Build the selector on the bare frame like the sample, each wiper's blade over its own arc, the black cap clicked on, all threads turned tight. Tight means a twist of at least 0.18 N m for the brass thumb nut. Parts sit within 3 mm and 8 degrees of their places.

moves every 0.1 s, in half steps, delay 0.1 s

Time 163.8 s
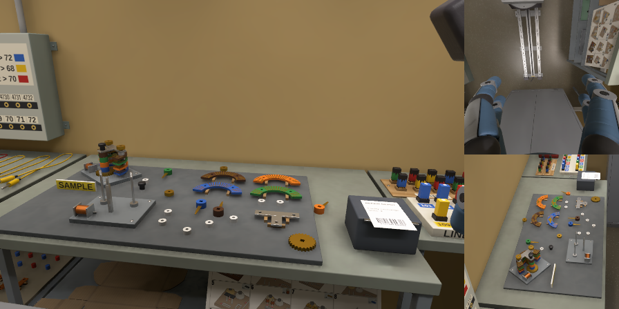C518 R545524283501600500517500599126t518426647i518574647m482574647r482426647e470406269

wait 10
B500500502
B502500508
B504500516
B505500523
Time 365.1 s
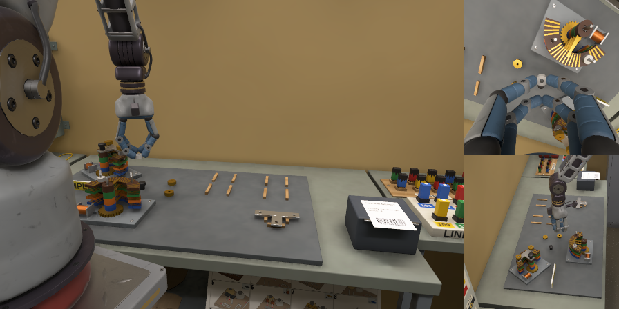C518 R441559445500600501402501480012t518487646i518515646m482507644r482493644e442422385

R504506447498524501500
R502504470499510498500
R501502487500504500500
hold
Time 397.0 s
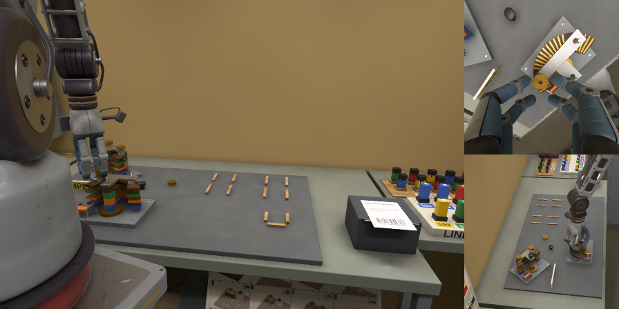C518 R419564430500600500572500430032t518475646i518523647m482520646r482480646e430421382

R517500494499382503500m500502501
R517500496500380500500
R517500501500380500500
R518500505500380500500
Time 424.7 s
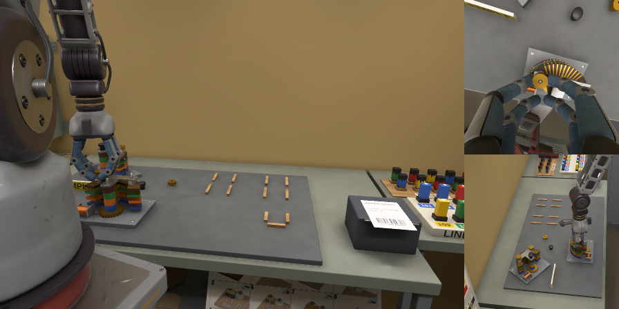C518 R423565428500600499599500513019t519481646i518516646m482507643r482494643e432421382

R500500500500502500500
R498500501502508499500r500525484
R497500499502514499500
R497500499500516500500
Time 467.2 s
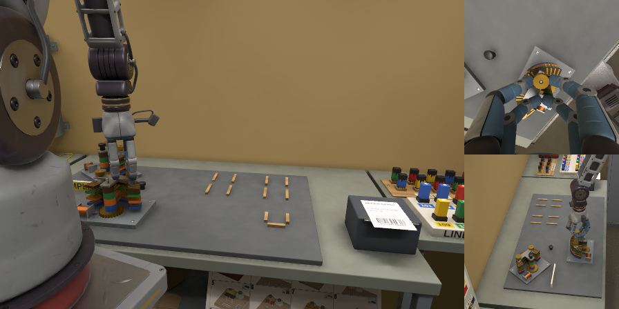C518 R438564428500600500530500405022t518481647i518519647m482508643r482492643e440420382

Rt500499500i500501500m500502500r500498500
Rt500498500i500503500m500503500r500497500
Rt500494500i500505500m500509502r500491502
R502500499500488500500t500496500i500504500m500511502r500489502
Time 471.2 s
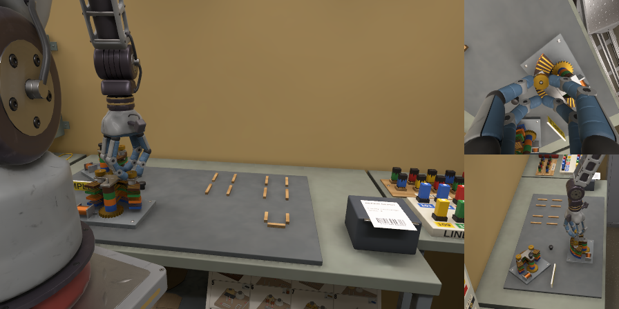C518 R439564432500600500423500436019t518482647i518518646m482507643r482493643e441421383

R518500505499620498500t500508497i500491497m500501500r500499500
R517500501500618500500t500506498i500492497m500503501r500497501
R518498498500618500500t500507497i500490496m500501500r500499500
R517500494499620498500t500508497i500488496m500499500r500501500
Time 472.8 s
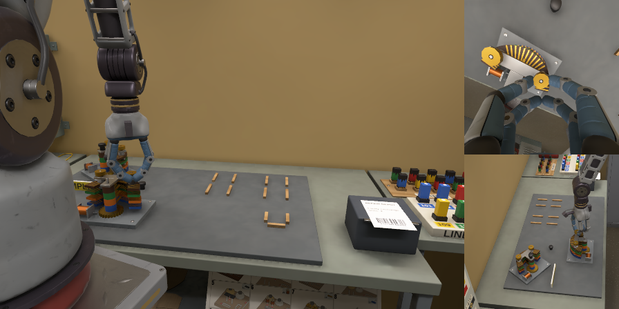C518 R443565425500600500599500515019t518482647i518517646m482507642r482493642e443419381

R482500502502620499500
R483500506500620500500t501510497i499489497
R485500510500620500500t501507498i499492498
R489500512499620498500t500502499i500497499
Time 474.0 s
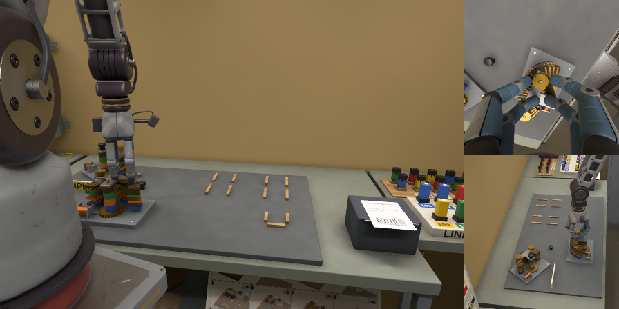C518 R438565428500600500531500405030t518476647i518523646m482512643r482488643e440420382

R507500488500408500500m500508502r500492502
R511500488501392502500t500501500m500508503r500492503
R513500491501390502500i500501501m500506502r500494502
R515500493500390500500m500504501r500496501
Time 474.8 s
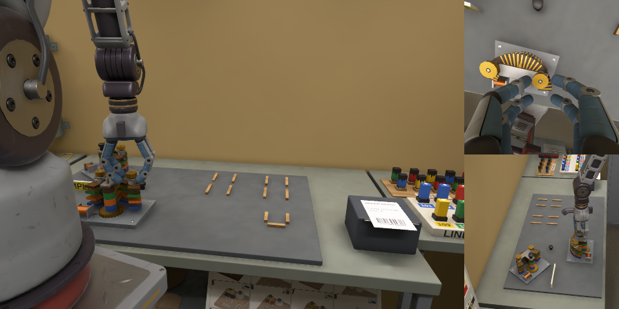C518 R443565425500600501598500521031t518477647i518524647m482523646r482477646e443419380

R515500509498390501500
R512500511500390500500
R509500513501390502500
R505500516501390502500
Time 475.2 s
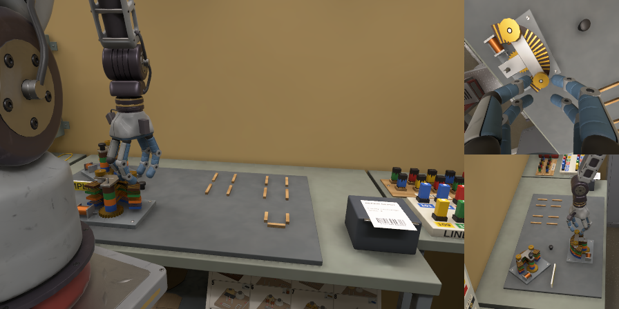C518 R446564427500600500551500586031t518477647i518524647m482523646r482477646e445419381

R504500517500390500500t500503500i500497500m500499501r500501501
R499500517500390500500t500506500i500493500m500495501r500505501
R497500514500404500500t500509500i500490500m500492500r500508500
R498500508500446500500t500505500i500494500m500494500r500506500
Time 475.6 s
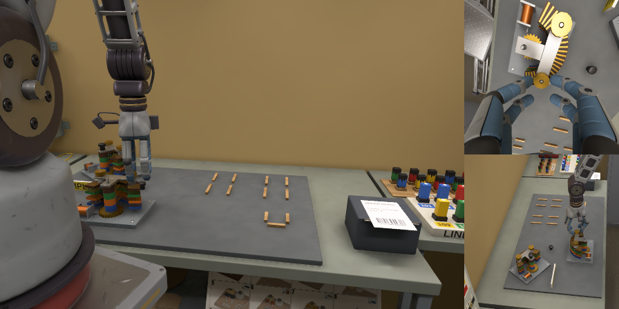C518 R446565430500600500472500596024t518480647i518520647m482520647r482480647e445420383

R499500503500482500500t500499500i500499499m500494500r500506500
Rt500504499i500494498m500498499r500502499
Rt500515494i500479492m500484493r500516493
Rt500525488i500466483m500472484r500528484
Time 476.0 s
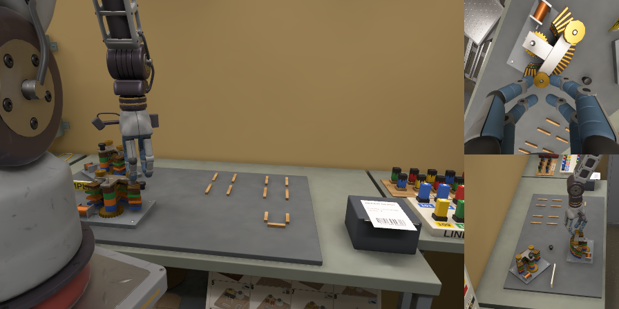C518 R446564431500600500458500591020t518482647i518518647m482511645r482489645e445421383

R501500497500508500500t500529484i500459476m500469480r500531480
R502500496500522500500t500528485m500475484r500525484
R501500494500534500500t500527486
R501498494500540500500
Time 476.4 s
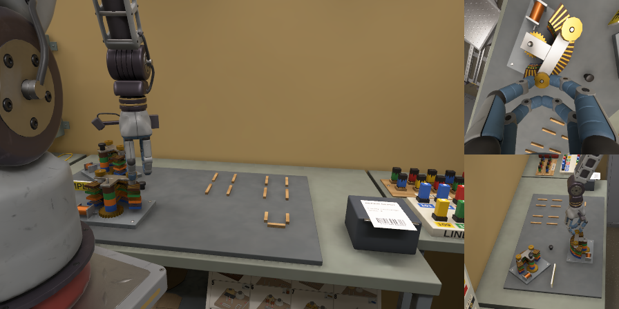C518 R446565431500600500468500595018t518484646i518518647m482505642r482495642e445421383

R501498494500540500500
R501500494500540500500
R501500494500540500500
R501498494500538500500
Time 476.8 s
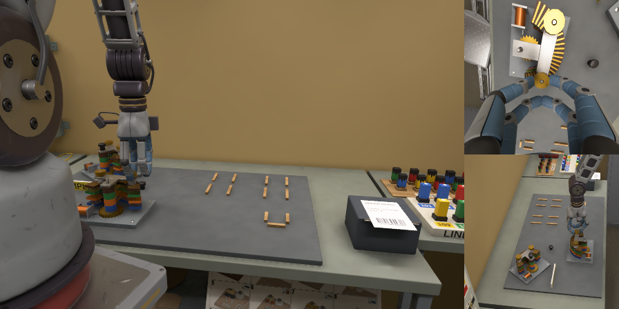C518 R447565429500600500497500600018t518484646i518518647m482505642r482495642e445420383

R498498494500538500500
R498500494500540500500
R500500496500540500500
R500498496500540500500
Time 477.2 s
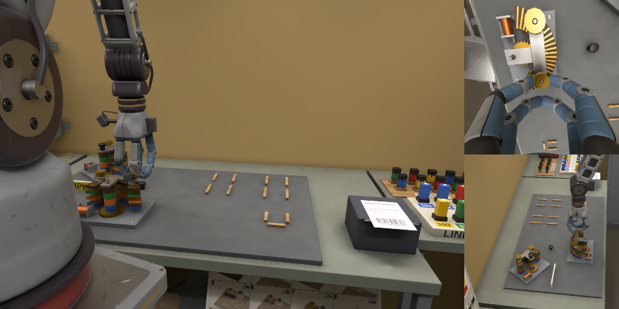C518 R446565428500600501526499597018t518484646i518518647m482505642r482495642e445420382

R498498494500540500500
R497500495500540500500
R498500497498536501500
R499498498498526501500
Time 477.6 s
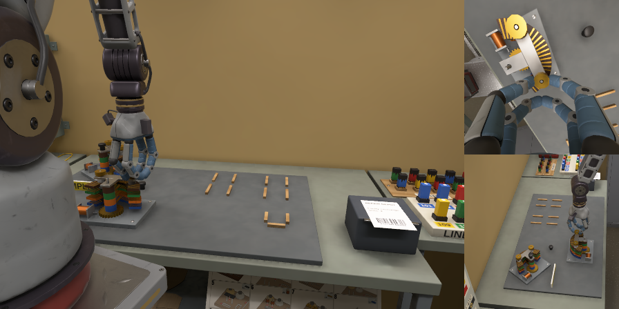C518 R446565427500600501553500585018t517484646i518518647m482505642r482495642e445419381

R499498498500518500500
R499500498500514500500
R499500498500512500500
R499498498500514500500
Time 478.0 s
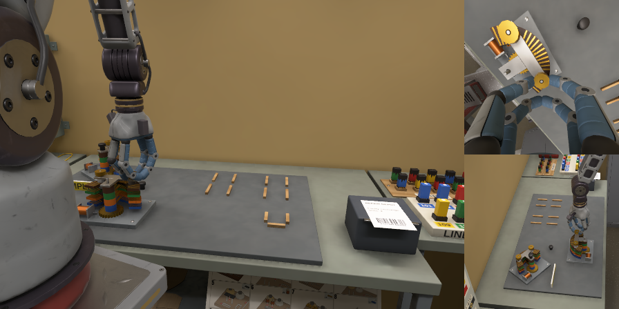C518 R445565426500600500564500577018t517484646i518518647m482505642r482495642e445419381

R499498498500514500500t502528486i499460477
R499500498500514500500i499460477
R500500500500514500500i499460477
R500498500500514500500i499460477
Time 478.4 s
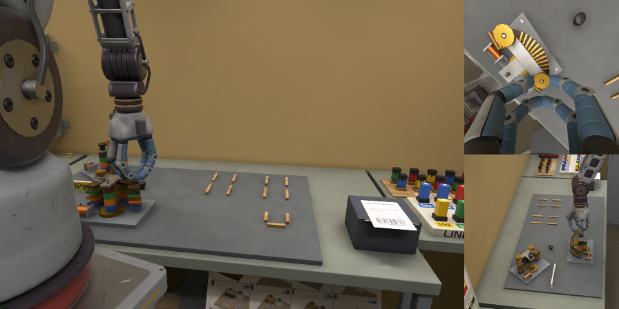C518 R445565426500600500571500571018t518484646i518518647m482505642r482495642e445419381

R499498498500514500500t500528486i499460477
R499500498500514500500i499460477
R499500498500518500500i499460477
R496500498500530500500i499460477
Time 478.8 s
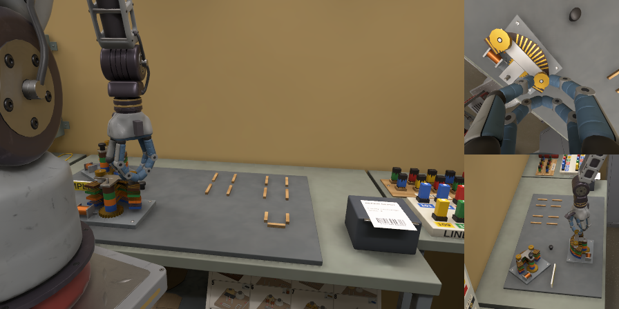C518 R445565426500600500579500562018t518483647i518517647m482505642r482495642e445419381

R496498498500534500500i498461477
R497500499500526500500i498460477
R499500498500520500500i498461477
R499500498500518500500i498460477
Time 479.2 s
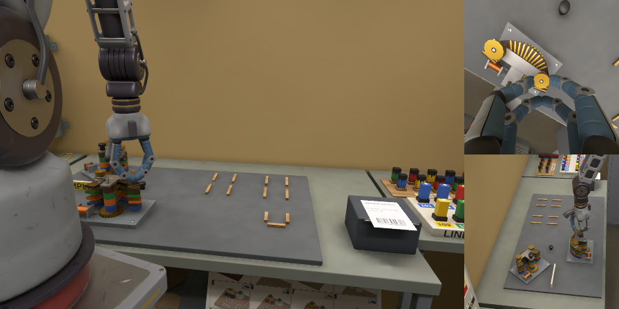C518 R444565425500600500589500547018t518483647i518517647m482505642r482495642e444419381

R499500498500516500500i498461477
R500500500500516500500i498460477
R497500499499518498500i498460477
R497500499499518498500i498461477
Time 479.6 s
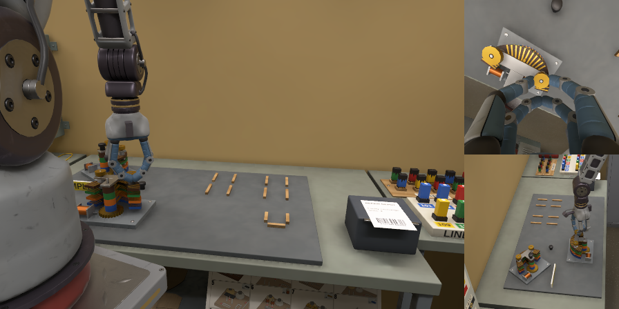C518 R444565425500600500593500535018t518483647i518517647m482505642r482495642e444419381

R500500500500514500500i498460477
R500500500500510500500i498461477
R500500500502508499500i498461477
R500500500502506499500i498461477
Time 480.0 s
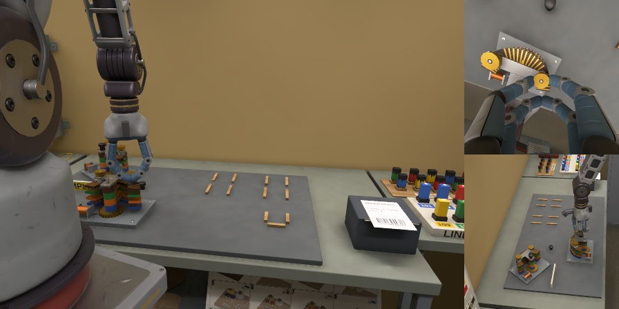C518 R443565425500600500596500527018t518483647i518517647m482505642r482495642e444419381

R500500500500506500500i498461477
R500500500500506500500i498461477
R500500500500508500500i498461477
R500500500500512500500i498461477
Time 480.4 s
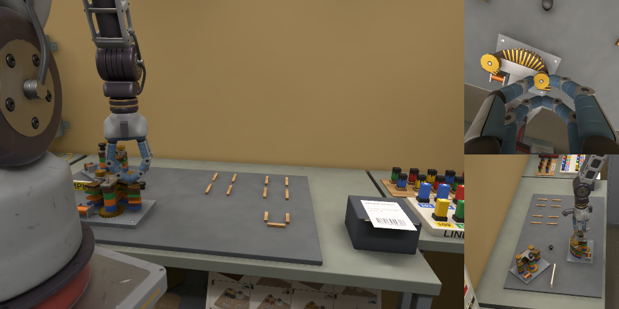C518 R443565425500600500597500522018t518483647i518517647m482505642r482495642e443419381

R500500500500516500500i498461477
R498500501500518500500i498461477
R498500501499518498500i498461477
R500500500499518498500i497461477
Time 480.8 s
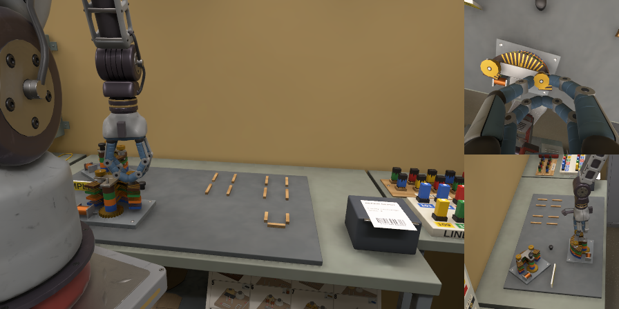C518 R442565425500600500599500512018t518483647i518517647m482505642r482495642e443419381

R500500500500516500500i497461477
R500500500502512499500i497461477
R500500500502508499500i497461477
R500500500500506500500i497461477
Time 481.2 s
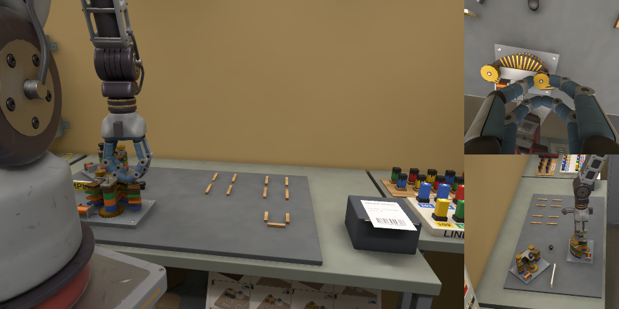C518 R442565425500600500600500503018t518483647i518517647m482505642r482495642e443419380

R500500500500506500500i497461477
R500500500500506500500i497461477
R500500500500508500500i497461477
R500500500499512498500i497461477
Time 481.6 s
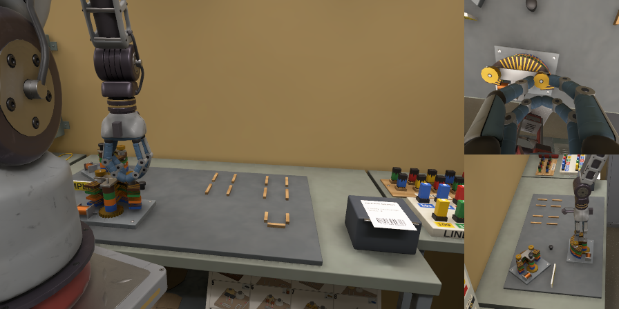C518 R442565425499600500600501498018t518483647i518517647m482505642r482495642e443419380

R500500500499516498500i497461477
R498500501500518500500i497461477
R498500501500516500500i497461477
R500500500500512500500i497461477
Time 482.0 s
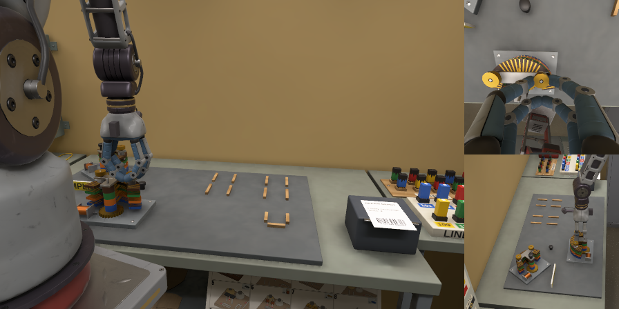C518 R441565425500600500599500487018t518483647i518517647m482505642r482495642e443419381

R500500500500508500500t502528485i497461477
R500500500500506500500i496461477
R500500500499506498500i496461477
R501500502501508497500i496461477
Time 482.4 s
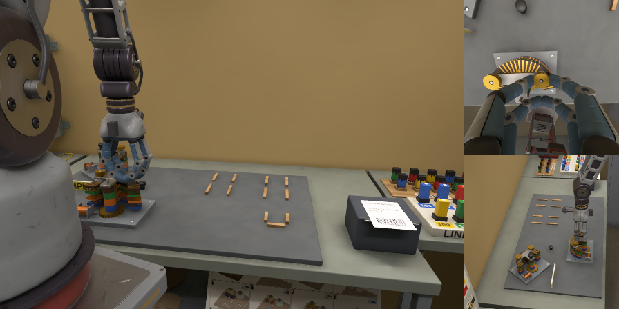C518 R441565425500600500599500483018t519483647i518517647m482505642r482495642e442419381

R501500502502508499500i496461477
R501500502500506500500i496461477
R501500502500506500500i497461477
R501500502500508500500i497461477
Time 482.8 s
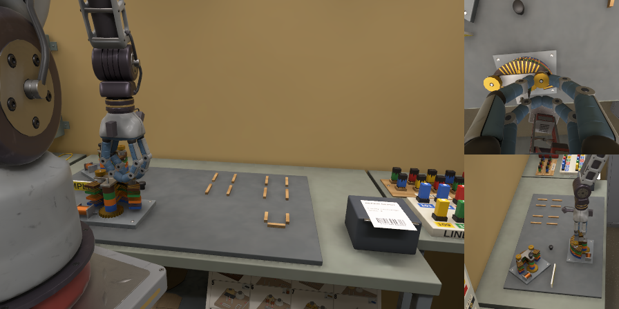C518 R441565425500600500598500479018t519483647i518517647m482505642r482495642e442419381

R501500502500508500500i497461477
R501500502500506500500i497461477
R501500502500508500500t500528485i497461477
R501500502502512499500i497461477
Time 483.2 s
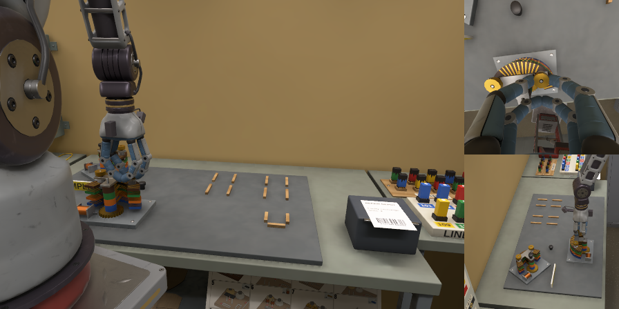C518 R441565425499600500597501475018t519483647i518517647m482505642r482495642e442419381

R498500501502516499500i497461477
R498500501499518498500i497461477
R500498500499518498500i497461477
R501500502500518500500i497461477
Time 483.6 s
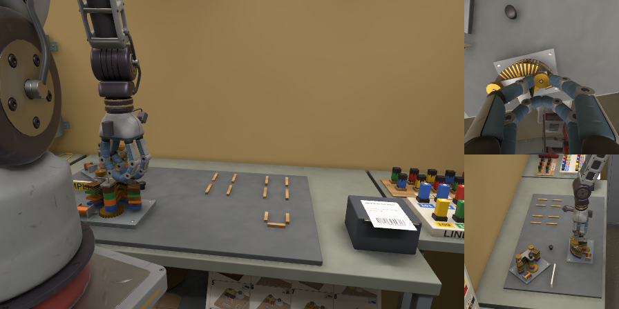C518 R440565425500600500593500464018t518483647i518517647m482505642r482495642e442419381

R498500501500518500500i497461477
R498500501500518500500i497461477
R501500502500516500500i497461477
R501500502500512500500i497461477
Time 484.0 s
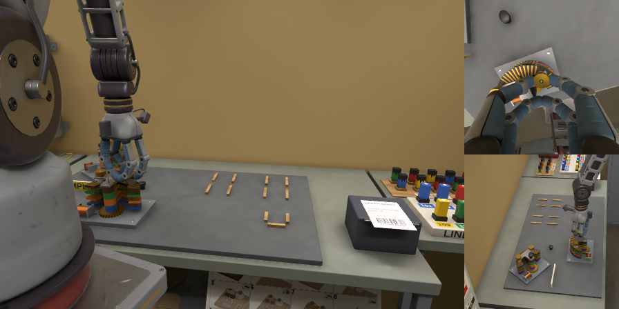C518 R440565425500600500588500453018t518483646i518517647m482505642r482495642e442419381

R500500500500508500500i496461477
R500500500500506500500i496461477
R501500502499506498500i496461477
R503500501499508498500i496461477
